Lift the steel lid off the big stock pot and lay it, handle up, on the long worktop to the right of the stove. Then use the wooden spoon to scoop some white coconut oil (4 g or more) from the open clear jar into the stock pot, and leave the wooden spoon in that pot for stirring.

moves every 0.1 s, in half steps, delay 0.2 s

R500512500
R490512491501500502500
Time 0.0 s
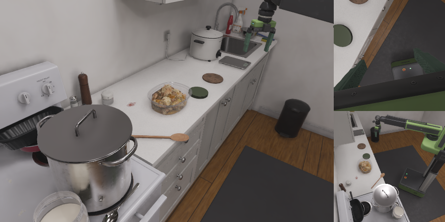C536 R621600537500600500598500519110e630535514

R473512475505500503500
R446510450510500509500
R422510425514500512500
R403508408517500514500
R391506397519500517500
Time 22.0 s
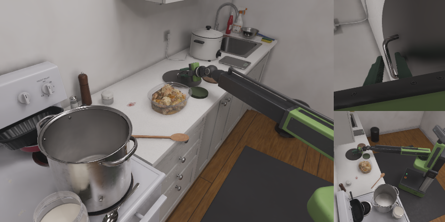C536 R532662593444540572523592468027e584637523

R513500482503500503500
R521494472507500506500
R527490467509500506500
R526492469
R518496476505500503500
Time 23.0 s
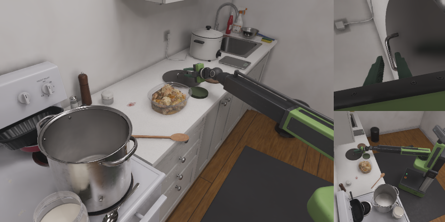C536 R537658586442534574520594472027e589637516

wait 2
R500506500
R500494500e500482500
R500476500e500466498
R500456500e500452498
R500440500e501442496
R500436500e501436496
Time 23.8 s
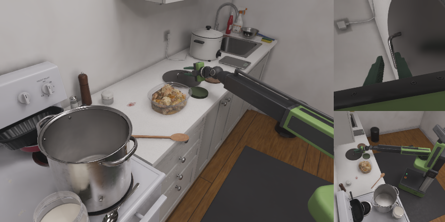C536 R537655586442534574520594472027e590635515

R500438500e500436498
R500440500e500436498
R500440500e500436498
R500440500e500436498
R500442500e500436498
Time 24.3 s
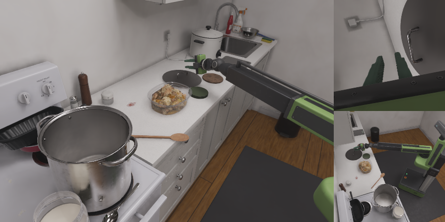C536 R537642586442532575519595473027e590623515

R500446500e500436500
R500456500e498438501
R500472500e498454501
hold
hold
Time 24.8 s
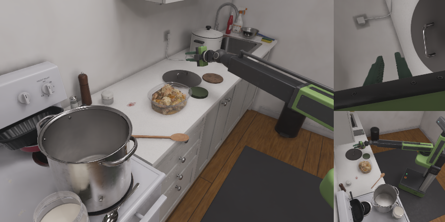C536 R537630586442533574519594473027e590611515

hold
hold
R495514478497498503508
R489516452492498506500
R480520415487496511500
R473522384480496516500
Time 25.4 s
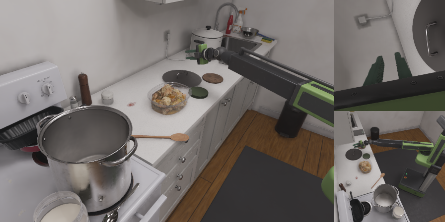C536 R537628586442534574519594472032e590607515

R468524362477494519500
R464524351474492521500
R463522349474492521500
R463522349474492521500
R461520348472492520500
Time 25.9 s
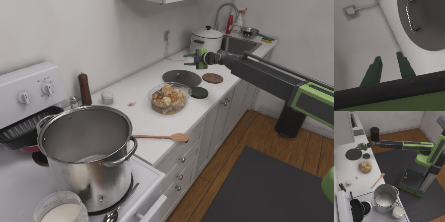C536 R532630565437536568511592462035e589607499

R463518349472492520500
R463516347472492522500
R463514347472492520500
R463512347472492520500
R463512347472492520500
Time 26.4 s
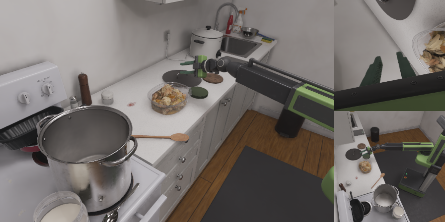C536 R525632537429539558502584447035e589607479

R463514349471494518500
R461518348470494515500
R460526350469496511500
R458532350467496508500
R458542352467498502500
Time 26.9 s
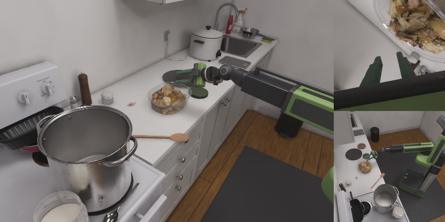C536 R519632508422539548494573432035e589607458

R457552356464498497500
R456566360461500490500
R457578366459500484500
R460588379456502477500
R463594392458502471500
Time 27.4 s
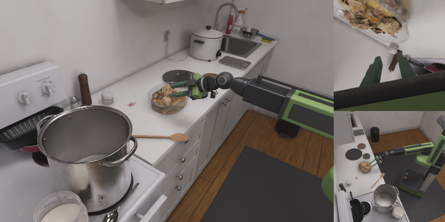C536 R511638480421548538494556417035e584607440

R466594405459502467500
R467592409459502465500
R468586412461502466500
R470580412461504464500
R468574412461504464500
